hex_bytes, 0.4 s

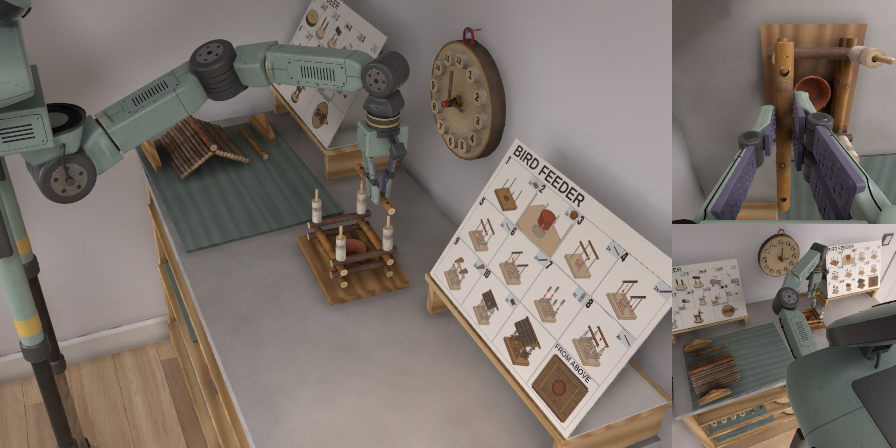R 92 788 1251, 0 100 0, -94 0 -34, 14. Base. Camera 982, 0 57 82, 100 -1 0

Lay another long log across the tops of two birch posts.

81B7ED80F8088057D7ED3800800800
